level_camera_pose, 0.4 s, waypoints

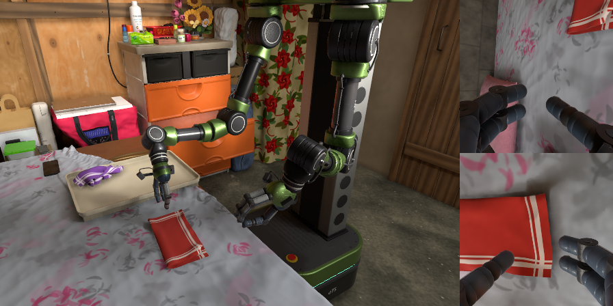R -245 639 982, 0 99 -11, -49 10 87, 46, tips 0 -32 145, 12 31 147, -12 31 147. L 36 500 683, -83 52 -22, 45 85 28, 20, tips 0 19 145, 12 -18 146, -12 -18 146. Base. Camera 1192, 0 41 91, 100 0 0
R439660495500599489451510587046t500500500i500500500m500500500 L509625421417552478545585528020t500500500i500500500m500500500 B500500500

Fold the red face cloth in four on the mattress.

R441675493502600495454505589046
